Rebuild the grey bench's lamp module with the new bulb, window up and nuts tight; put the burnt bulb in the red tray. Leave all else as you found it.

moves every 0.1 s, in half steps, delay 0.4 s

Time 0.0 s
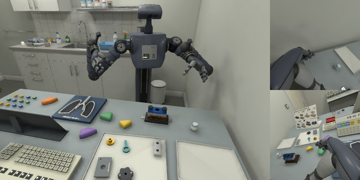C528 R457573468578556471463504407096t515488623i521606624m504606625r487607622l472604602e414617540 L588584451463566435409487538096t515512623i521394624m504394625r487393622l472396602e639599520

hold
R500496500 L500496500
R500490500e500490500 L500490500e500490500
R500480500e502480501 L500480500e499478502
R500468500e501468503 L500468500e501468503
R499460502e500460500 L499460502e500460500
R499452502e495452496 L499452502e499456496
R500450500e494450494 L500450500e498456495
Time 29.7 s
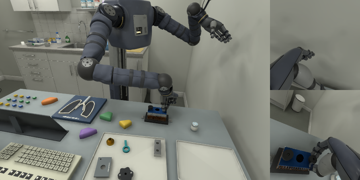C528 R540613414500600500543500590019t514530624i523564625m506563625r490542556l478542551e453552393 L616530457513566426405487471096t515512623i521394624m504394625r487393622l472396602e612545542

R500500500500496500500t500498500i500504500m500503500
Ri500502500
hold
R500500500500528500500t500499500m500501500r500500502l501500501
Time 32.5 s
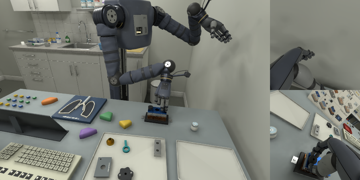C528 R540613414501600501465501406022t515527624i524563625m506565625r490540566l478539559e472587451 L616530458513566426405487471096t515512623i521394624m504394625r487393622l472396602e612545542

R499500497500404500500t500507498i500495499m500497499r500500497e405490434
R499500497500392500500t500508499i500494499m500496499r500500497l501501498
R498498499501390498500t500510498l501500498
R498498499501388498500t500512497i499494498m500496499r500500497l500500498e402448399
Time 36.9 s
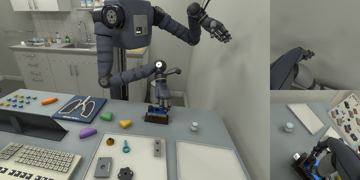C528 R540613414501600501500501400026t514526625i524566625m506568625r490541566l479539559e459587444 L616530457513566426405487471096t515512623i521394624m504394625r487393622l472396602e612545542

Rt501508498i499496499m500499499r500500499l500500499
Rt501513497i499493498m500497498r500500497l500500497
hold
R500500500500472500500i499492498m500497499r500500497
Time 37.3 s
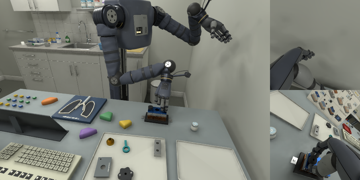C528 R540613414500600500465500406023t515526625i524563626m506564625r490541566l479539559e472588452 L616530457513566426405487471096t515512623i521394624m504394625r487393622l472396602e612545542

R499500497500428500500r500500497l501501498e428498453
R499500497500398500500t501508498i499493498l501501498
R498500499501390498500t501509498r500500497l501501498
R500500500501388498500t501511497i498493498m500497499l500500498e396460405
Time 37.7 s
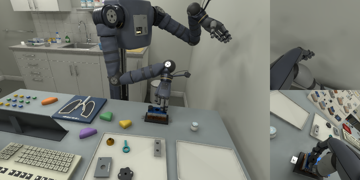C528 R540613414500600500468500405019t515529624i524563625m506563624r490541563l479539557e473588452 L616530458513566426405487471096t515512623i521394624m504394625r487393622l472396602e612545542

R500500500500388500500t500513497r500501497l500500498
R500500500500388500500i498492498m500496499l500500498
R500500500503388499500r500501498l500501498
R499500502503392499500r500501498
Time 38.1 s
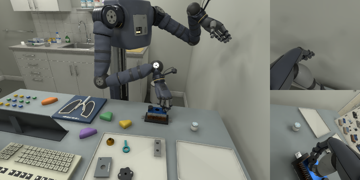C528 R540613414500600500540500408019t516529624i525563625m506563624r490541560l479540554e454585440 L616530457513566426405487472096t515512623i521394624m504394625r487393622l472396602e612545542

R498500499503396499500
R500500500503400499500e510416412
R498500499503404499500
R499500497502406501500
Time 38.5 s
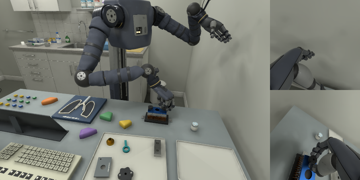C528 R540613414499600499595501468018t515530624i524563626m506563625r490542557l478541552e438571417 L616530457513566426405487471096t515512623i521394624m504394625r487393622l472396602e612545542

R499500497502404501500
R500500500502400501500
R500500500502396501500
R500500500502392501500t501510497i499492497r500501500
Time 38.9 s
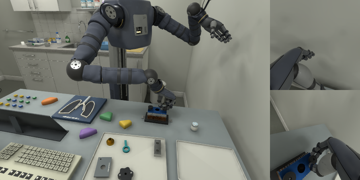C528 R540613414500600499592501540018t515530624i524563626m506563625r490542556l478541551e440555399 L616530457513566426405487471096t515512623i521394624m504394625r487393622l472396602e611545542

R500500500500406500500t501504499i499497499m500498499
R500500500500430500500t500499500i500501500m500501500r500499500
R498500499500460500500t500499500i500502500m500502500r500499500
R498500499t500497500i500503500m500504500
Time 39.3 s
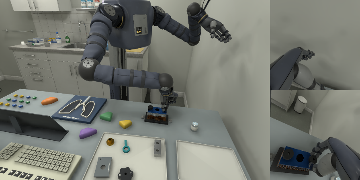C528 R540613414500600500540500592018t515530624i524563626m506563625r490542556l478541551e454553394 L616530457513567426405487471096t515512623i521394624m504394625r487393622l472396602e611545542

Rt500497500i500504500m500504500
Rt500497500i500504500m500504500
R502500501500504500500i500504500m500502500r500499502l500499501
R502498501500534500500r500499504l501497503
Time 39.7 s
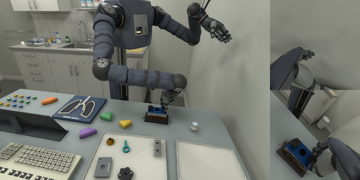C528 R540613414500600500496500600022t515528624i524564626m506565625r490542556l478541551e468553393 L616530458513566426405487471096t515512623i521394624m504394625r487393622l472396602e612545542

R500498500500574500500i500501500l501498505
R496498499500598500500r500499506
R496498499500602500500l500500503
R497498501499602497500r500500504
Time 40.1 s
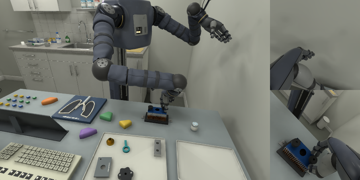C528 R540613414500600500500500600029t515525624i524569626m506569625r490541557l478541552e468553394 L616530457513566426405487471096t515512623i521394624m504394625r487393622l472396602e611545542

R501500503499600497500m500500501r500500502l500500502
R503498503501596498500r500500502e438526537
R501498503501594498500l500500502e451546553
R499500502500596500500
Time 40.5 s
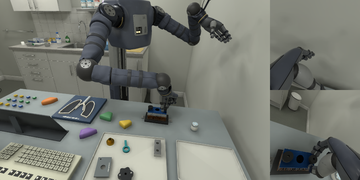C528 R540613413499600500565501576030t515524624i524570626m506569625r490540564l479539557e452553395 L616530457513566426405487472096t515512623i521394624m504394625r487393622l472396602e611545542

R500500500498600499500
R503500499498602499500e504580591
R503500499498604499500
R502498501497604501500
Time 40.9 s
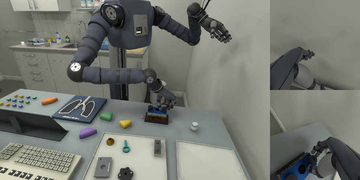C528 R540613414499600501599501515030t515524624i524570626m506569626r490540566l479539559e438558402 L616530457513566426405487471096t515512623i521394624m504394625r487393622l472396602e612545542

R500498500497604501500
R500500500497604501500
R499502502499604502500e591542590
R500500500499604502500t500505500i500494500m500494500
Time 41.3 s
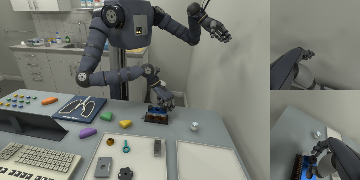C528 R540613414500600501582501443030t515524624i524570626m506569626r490540566l478539559e439573419 L616530457513566426405487471096t515512623i521394624m504394625r487393622l472396602e612545542

R502500501499602502500
R501502503499580502500t500505500i499494500m500494500
R501500503499540504500t500501499i499498499m500499499
Rt501505499i499497499m500498499r500501499
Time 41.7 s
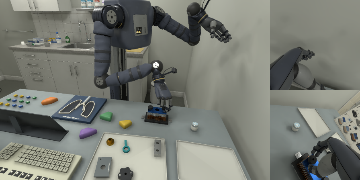C528 R540613414501600501528501404030t515524624i524570626m506569626r490540566l478539559e454586441 L616530458513566426405487471096t515512623i521394624m504394625r487393622l472396602e612545542

Rt502510497i499495498m500495497r500500497l501501498
R498500499500500500500t502513497i499494499m500494498
R500500500500478500500m500495498r500500497l501501497e475500480
R500500500500436500500t502513496i499494498m500495498r500500497
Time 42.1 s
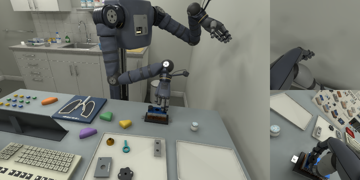C528 R540613414500600500474500404021t514528624i524564626m506564626r490540566l478539559e470588452 L616530458513566426405487471096t515512623i521394624m504394625r487393622l472396602e612545542

R498500499500408500500t502514496i499493498m500494498l500500498
R499498497501398498500r500500497l500500498e402478423
R501498498501398498500t500513497l500500498
R500498500500398500500m500495498r500500497l500501498
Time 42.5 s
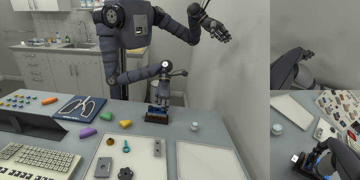C528 R540613414500600500486500401019t515529624i523564626m506562625r491540563l479540557e469588451 L616530458513566426405487471096t515512623i521394624m504394625r487393622l472396602e612545542

R502498501500398500500e426436397
R502498501503396499500r499501498l500501498
R499498502503396499500
R499498502503398499500
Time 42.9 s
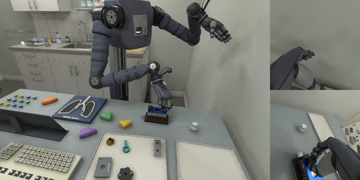C528 R540613414499600500557500418018t516529624i523564625m506562625r491540559l479540554e449583435 L616530457513566426405487471096t515512623i521394624m504394625r487393622l472396602e612545542

R500498500503400499500r500501499l500501499
R500498500503404499500
R500498500503406499500
R498498499503406499500i500492498r500502499
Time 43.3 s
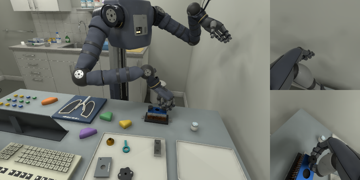C528 R540613414499600499598501481018t515530624i523564626m506563625r490541557l478541552e437568413 L616530457513566426405487471096t515512623i521394624m504394625r487393622l472396602e612545542

R500498500502404501500
R500500500500400500500
R500500500500398500500
R500498500502396501500
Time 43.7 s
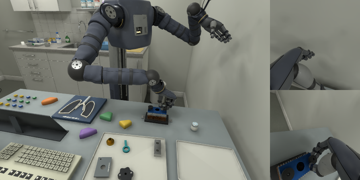C528 R540613414500600499586501551018t514530624i523564626m506563625r490542556l478542551e441555398 L616530457513566426405487471096t515512623i521394624m504394625r487393622l472396602e612545542

R500496500502410501500
R500494500500448500500
R499494502
R498496499t503513497i498493498
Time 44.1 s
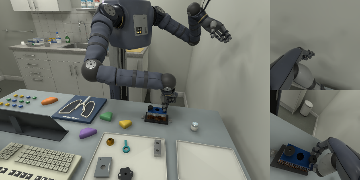C528 R540613414500600499529500596018t513530624i525563626m506563625r490543556l478542551e457554394 L616530457513566426405487471096t515512623i521394624m504394625r487393622l472396602e612545542

hold
hold
hold
R500484500500534500500
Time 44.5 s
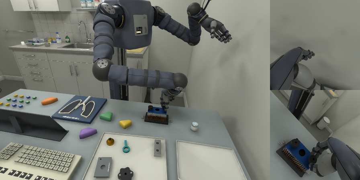C528 R540612414500600500496500600018t514530624i525563626m507563625r490543556l478542551e468553394 L616530457513566426405487471096t515512623i521394624m504394625r487393622l472396602e612545542

R502470505500566500500
R518470528500580500500e446498498
R538480554500580500500
R557494571500580500500
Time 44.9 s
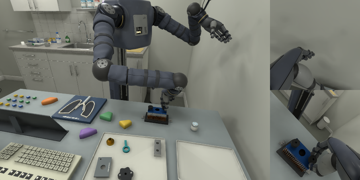C528 R540612414500600500496500600018t514529624i524563626m507563625r490543556l478542551e468553394 L616530457513566426405487471096t515512623i521394624m504394625r487393622l472396602e612545542

R564508576501580498500
R555538566501580498500
R536570549501582498500
R518592528499582497500
